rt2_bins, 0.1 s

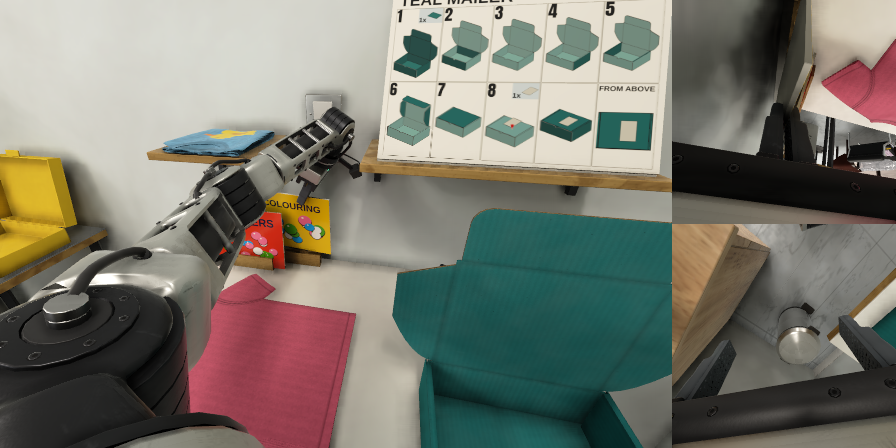R 312 -255 928, 0 0 -100, 0 100 0, 110. L 443 654 997, -17 45 -88, -81 -57 -14, 4. Base. Head 52 28. Camera 96 72 1281, 54 70 -47, 79 -61 0

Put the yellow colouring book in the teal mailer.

0 128 128 128 128 128 128 0 128 127 128 128 128 126 244 128 128 128 128 128
